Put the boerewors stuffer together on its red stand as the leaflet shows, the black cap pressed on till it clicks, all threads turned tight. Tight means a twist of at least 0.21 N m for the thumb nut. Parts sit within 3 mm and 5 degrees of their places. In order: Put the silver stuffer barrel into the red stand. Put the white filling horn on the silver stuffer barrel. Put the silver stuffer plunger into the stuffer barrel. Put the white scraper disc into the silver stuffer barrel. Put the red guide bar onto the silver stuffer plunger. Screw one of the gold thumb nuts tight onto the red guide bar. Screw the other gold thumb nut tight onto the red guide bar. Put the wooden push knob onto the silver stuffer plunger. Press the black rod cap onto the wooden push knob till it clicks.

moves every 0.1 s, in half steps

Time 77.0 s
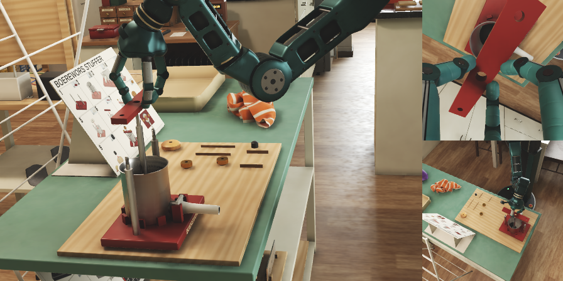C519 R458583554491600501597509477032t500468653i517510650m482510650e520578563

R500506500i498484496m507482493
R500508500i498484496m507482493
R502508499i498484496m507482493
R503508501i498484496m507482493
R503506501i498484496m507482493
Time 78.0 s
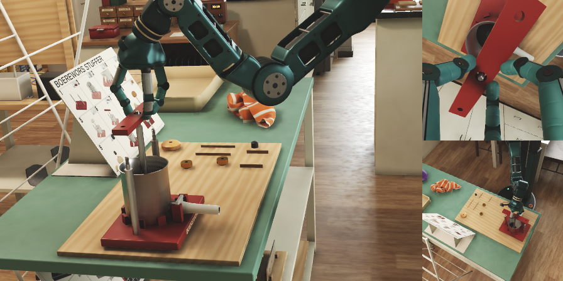C519 R458589554494600499597506476032t500468653i517510650m482510650e522581564

R500506500i498484496m507482493
R500506500i498484496m507482493
R503508501i498484496m507482493
R503508501i498484496m507482493
R503508501i498484496m507482493
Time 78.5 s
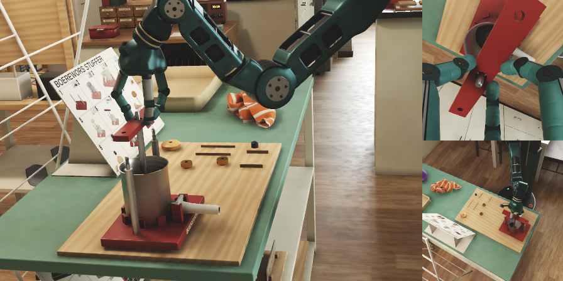C519 R458592554494600499597506476032t500468653i517510650m482510650e523583565

R500508500i498484496m507482493
R500508500i498484496m507482493
R500508500i498484496m507482493
R503508501i498484496m507482493
R503508501i498484496m507482493
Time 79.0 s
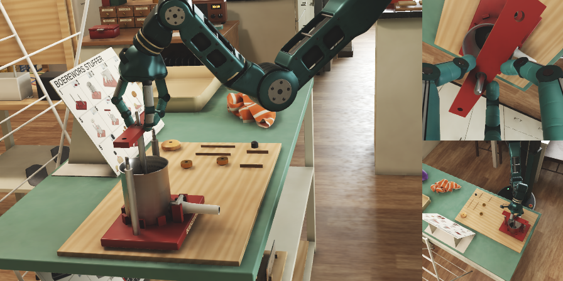C519 R458596554494600499597506476032t500468653i517510650m482510650e524585565

R502506499i498484496m507482493
R500506500i498484496m507482493
R500508500i498484496m507482493
R501508502i498484496m507482493
R503508501i498484496m507482493
